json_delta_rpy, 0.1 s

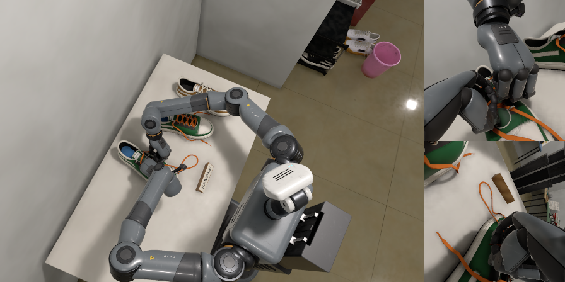R 528 -40 70, 22 44 -87, -97 3 -23, 0, tips 17 38 108, 24 52 109, 6 44 75, -13 40 67. L 516 5 72, 15 -15 -98, -98 10 -17, 0, tips 17 -39 107, 24 -50 109, 6 -44 68, -13 -41 61. Base. Camera 238 274 1452, 8 -35 -93, -86 -50 11

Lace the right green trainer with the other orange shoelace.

{"right": {"position": {"x": 0.2, "y": -0.5, "z": 0.4}, "thumb": {"thumb_x": 0.0, "thumb_y": 1.3, "thumb_z": -0.3}, "index": {"index_x": -0.1, "index_y": -1.0, "index_z": -0.3}}, "left": {"position": {"x": -1.8, "y": 1.6, "z": 7.5}, "rotation": {"roll": -0.5, "pitch": 0.2, "yaw": 0.5}}}
